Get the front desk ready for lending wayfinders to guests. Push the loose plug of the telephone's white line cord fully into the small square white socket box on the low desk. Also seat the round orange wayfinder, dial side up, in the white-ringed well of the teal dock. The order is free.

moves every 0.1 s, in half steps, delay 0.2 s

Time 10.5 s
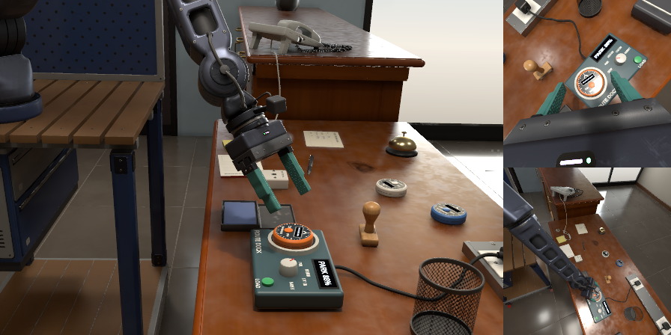C521 R522588445551578464442500418084e433446520

hold
hold
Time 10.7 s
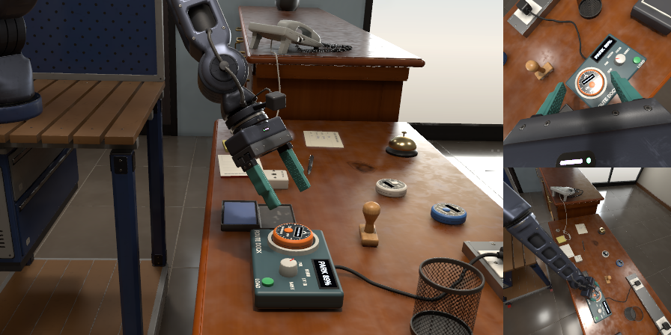C521 R521587445551578464442500418084e432445520

R500500520495494506500
R499498541490486513500
R501496575482476520500
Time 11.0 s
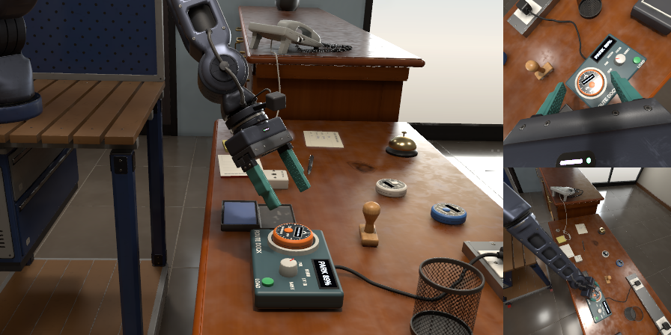C521 R521587445551578464442500418084e432445520

R496496595476470529500
R497494616473464534500
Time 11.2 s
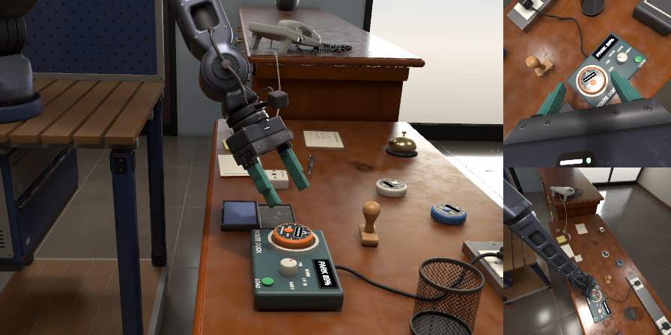C521 R522587449550579464446496416084e433444524

R496492619470460537500
R497494622470458537500
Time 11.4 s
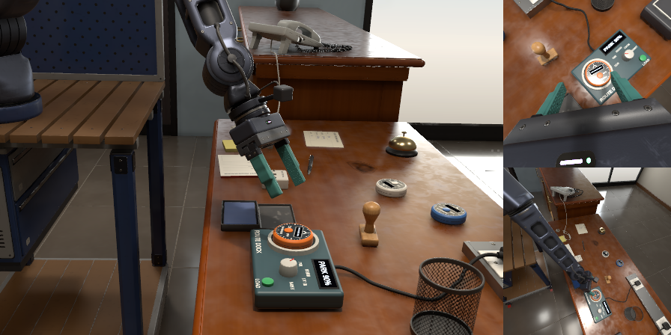C521 R521587457547580463455486412084e436442533

R497496626471458539495
R496496624473458540500
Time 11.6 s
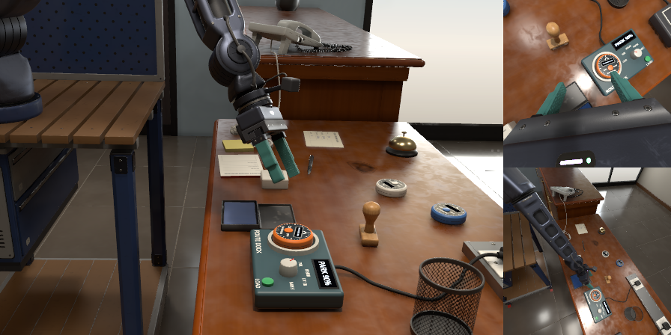C521 R521586467542582461468473409084e438441544

R498496624475458539484e484480559
R497498626475458539500e482480540
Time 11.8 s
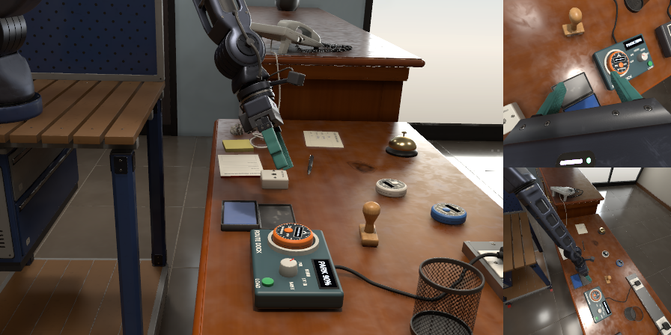C521 R521586479538583459485461409084e439439556

R496500624477458540489e481482527
R498498624479458541500
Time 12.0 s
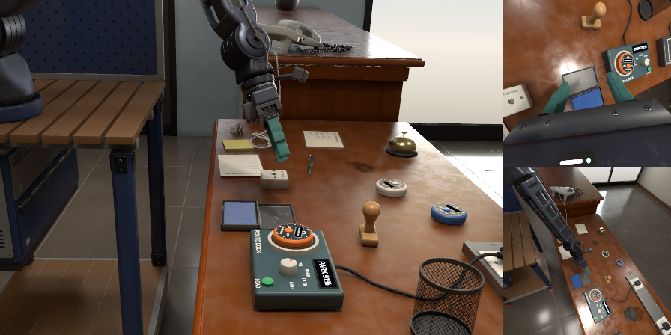C521 R520585491533584457503453412068e438438563

R497500622481458542489
R496502624483456543500
